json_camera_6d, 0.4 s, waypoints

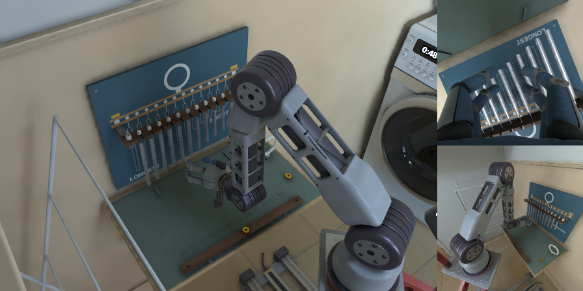R -65 68 1334, -57 -25 78, -82 8 -57, 41, tips 19 -29 146, 18 28 146, -18 29 147, -18 -28 146. Base. Camera 1165, -1 -70 -71
{"arm": {"position": [-0.065, 0.068, 1.334], "rotation": [-0.084, 0.964, 0.251, -0.815, 0.078, -0.574], "gripper": 0.041, "thumb": [0.019, -0.029, 0.146], "index": [0.018, 0.028, 0.146], "middle": [-0.018, 0.029, 0.147], "ring": [-0.018, -0.028, 0.146]}, "base": [0.000, 0.000, 0.000]}

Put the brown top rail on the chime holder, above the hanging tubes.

{"arm": {"position": [-0.037, 0.113, 1.338], "rotation": [-0.221, 0.965, -0.139, -0.831, -0.261, -0.491], "gripper": 0.042, "thumb": [0.019, -0.029, 0.146], "index": [0.018, 0.029, 0.146], "middle": [-0.018, 0.029, 0.147], "ring": [-0.018, -0.029, 0.146]}, "base": [0.000, 0.000, 0.000]}
